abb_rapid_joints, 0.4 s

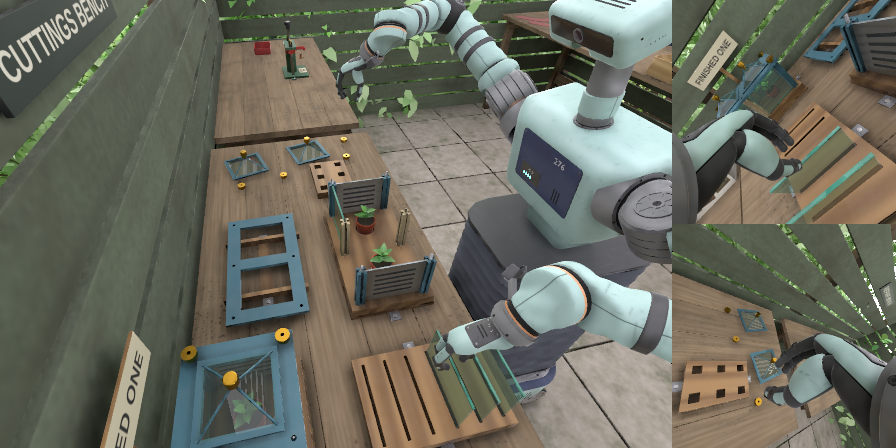R joints 147 97 -118 116 -133 107 -128, 476 -381 292, 0 0 -100, 71 -70 0, 29, tips 13 19 104, 20 60 105, 6 60 105. L joints 66 102 -56 132 85 -67 79, 462 318 140, 1 0 -100, -100 0 -1, 20, tips 13 -23 105, 20 -55 105, 6 -56 105. Torso joints 196. Base. Camera 700 526 690, -14 -71 -69, -98 20 -1
T_ROB_R: MoveAbsJ [146.9,96.6,-118.5,116.3,-133.1,106.9,-128.1], vmax, fine, tool0;
T_ROB_R: g_MoveTo 28.7;
T_ROB_R: Set_thumb [12.7,18.8,104.4];
T_ROB_R: Set_index [19.7,59.8,105.4];
T_ROB_R: Set_middle [5.6,60.4,105.3];
T_ROB_L: MoveAbsJ [66.5,102.0,-56.2,131.6,84.9,-66.7,79.1], vmax, fine, tool0;
T_ROB_L: g_MoveTo 19.5;
T_ROB_L: Set_thumb [12.7,-23.4,104.6];
T_ROB_L: Set_index [19.7,-55.2,105.5];
T_ROB_L: Set_middle [5.6,-55.9,105.5];
Set_torso [196.3];
Set_base [0.0,0.0,0.0];

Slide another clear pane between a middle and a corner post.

T_ROB_R: Set_thumb [12.9,18.9,104.5];
T_ROB_R: Set_index [20.2,59.6,105.4];
T_ROB_R: Set_middle [5.5,60.0,105.2];
T_ROB_L: MoveAbsJ [63.2,100.9,-57.7,132.0,79.5,-64.4,80.1], vmax, fine, tool0;
T_ROB_L: g_MoveTo 13.0;
T_ROB_L: Set_thumb [12.7,-28.4,103.6];
T_ROB_L: Set_index [19.7,-53.2,104.5];
T_ROB_L: Set_middle [5.7,-54.0,104.5];
Set_base [0.1,-0.1,0.0];
